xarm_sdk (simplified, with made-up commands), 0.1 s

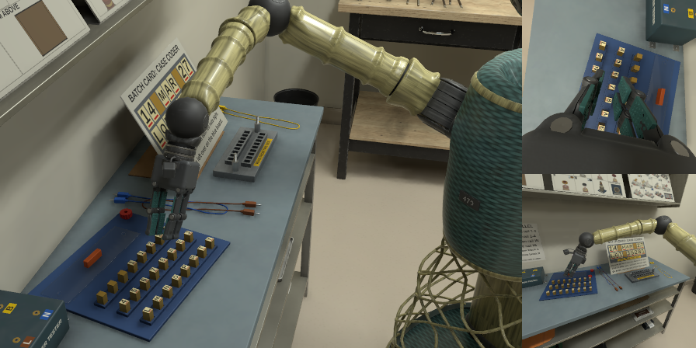R 886 -201 134, 43 29 -86, 56 -83 -1, 27. Base. Camera 1295 830 939, -45 -72 -52, -85 53 1
arm.set_servo_cartesian([885.7, -200.7, 134.1, -179.6, -31.1, 33.6])
arm.set_gripper_position(202)
base.move(0.0, 0.0, 0.0)

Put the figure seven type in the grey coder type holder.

arm.set_servo_cartesian([915.0, -197.9, 103.7, -179.8, -31.3, 33.6])
arm.set_gripper_position(201)
